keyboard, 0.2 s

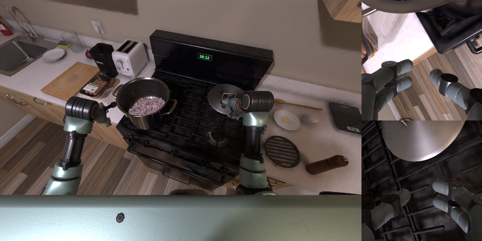R 227 534 401, -4 86 51, 73 37 -57, 28, tips 0 -23 145, 12 22 147, -12 22 146. L -363 553 382, -21 85 48, 45 52 -72, 21, tips 0 19 144, 12 -19 146, -12 -19 146. Base. Head 0 57. Camera 1641, 0 84 54, 100 0 0

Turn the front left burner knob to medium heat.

L> a5 f19 s11 i1 e10 j6 thumb 0 1 0 index 0 0 1 middle 0 0 1
